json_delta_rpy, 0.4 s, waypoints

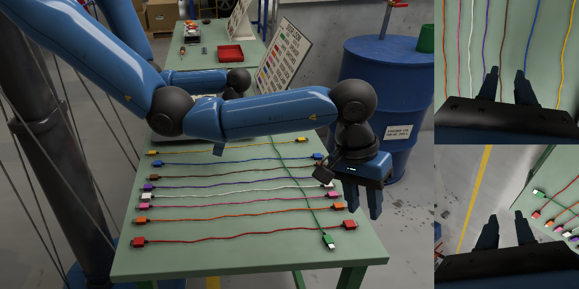R 714 -345 186, 27 -12 -96, -69 67 -27, 32. L 410 6 75, -29 -29 -91, -3 96 -29, 32. Base. Camera 470 -781 634, -7 82 -56, 100 5 -4

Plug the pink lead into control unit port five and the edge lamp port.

{"right": {"position": {"x": 7.1, "y": 20.8, "z": -43.2}, "rotation": {"roll": -6.6, "pitch": -3.3, "yaw": 15.6}}, "left": {"position": {"x": -93.7, "y": -134.9, "z": -10.7}, "rotation": {"roll": 7.7, "pitch": 19.1, "yaw": 0.9}}, "base": {"forward": 0.1, "left": 0.1, "turn_left": 0.0}}
